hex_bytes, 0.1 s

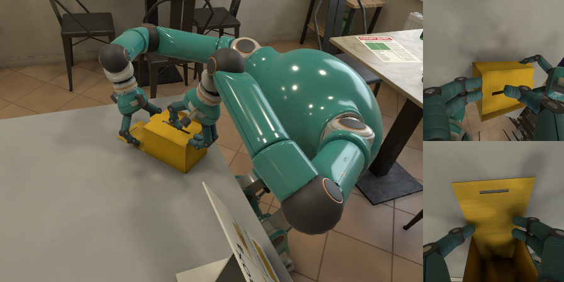R -140 625 723, 31 94 -15, 54 -4 84, 60, tips 0 -39 138, 12 38 139, -12 38 139. L -25 525 619, -33 92 20, -78 -38 49, 31, tips 0 24 129, 12 -25 131, -12 -24 131. Base. Camera 639, 5 66 75, 100 -8 0

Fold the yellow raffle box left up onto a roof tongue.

80B80C7717DE81E7938D98008267DC8007C17A88007C87B37B18187D973A8067EDC17800800800800800800800800800800800800
